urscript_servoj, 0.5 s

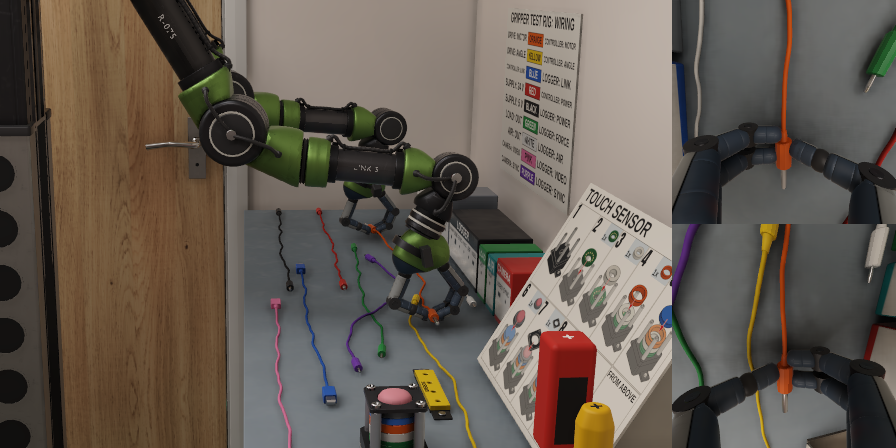R joints 8 23 62 -6 -113 -10, 577 -298 12, 20 -2 -98, 98 3 20, 7, tips 0 -12 126, 12 11 129, -12 13 130. L joints 5 24 61 0 -112 0, 584 269 11, 21 2 -98, -97 -10 -21, 7, tips 0 13 126, 12 -10 129, -12 -12 129. Torso joints 760. Base. Camera 207 -1748 527, 14 96 -23, 99 -14 1
servoj([0.1334, 0.4096, 1.0770, -0.1121, -1.9702, -0.1723]) # right
rq_move(241) # right
set_thumb([0.000, -0.012, 0.126]) # right
set_index([0.012, 0.011, 0.129]) # right
set_middle([-0.012, 0.013, 0.130]) # right
servoj([0.0950, 0.4159, 1.0658, 0.0025, -1.9607, 0.0075]) # left
rq_move(241) # left
set_thumb([0.000, 0.013, 0.126]) # left
set_index([0.012, -0.010, 0.129]) # left
set_middle([-0.012, -0.012, 0.129]) # left
set_torso([0.760])
set_base([0.000, 0.000, 0.0000])

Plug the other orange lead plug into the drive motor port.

servoj([-0.0115, 0.1515, 1.7017, -0.2702, -1.9483, -0.4201]) # right
rq_move(255) # right
set_thumb([0.000, -0.001, 0.119]) # right
set_index([0.012, 0.001, 0.124]) # right
set_middle([-0.012, 0.002, 0.124]) # right
servoj([0.0074, 0.2159, 1.6145, -0.2498, -1.9530, -0.3769]) # left
rq_move(255) # left
set_thumb([0.000, 0.002, 0.119]) # left
set_index([0.012, -0.001, 0.125]) # left
set_middle([-0.012, -0.001, 0.124]) # left
set_base([0.000, 0.000, -0.0001])
